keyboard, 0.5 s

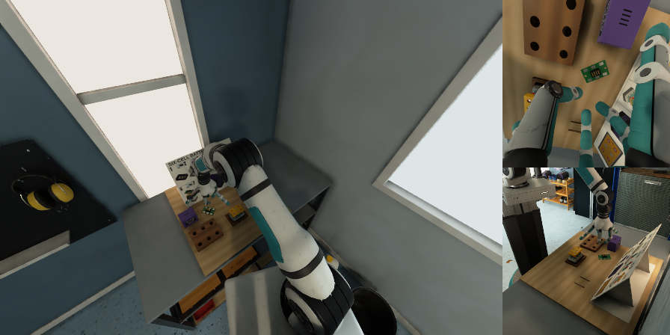R -228 791 556, 1 100 -1, 4 1 100, 31, tips 0 -23 145, 111 -36 131, 14 19 146, -14 19 146, -110 -36 132. Base. Camera 1739, 0 70 71, 100 0 0

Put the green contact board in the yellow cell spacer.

> a23 f71 w5 e14 z3 thumb 0 -1 0 index 3 -1 -1 middle 0 0 -1 ring 0 0 -1 little 0 0 2
